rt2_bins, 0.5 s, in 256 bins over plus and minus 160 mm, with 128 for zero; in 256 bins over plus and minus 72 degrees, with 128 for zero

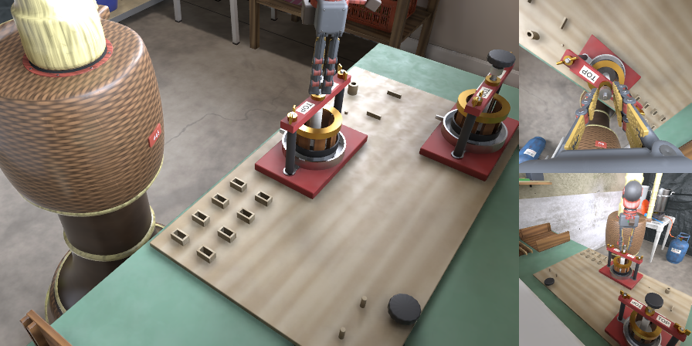R 555 81 981, -3 0 -100, 33 -95 -1, 31. Camera 663 -780 1530, -19 70 -69, 96 26 0

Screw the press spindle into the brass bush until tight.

0 128 128 128 130 127 233 195
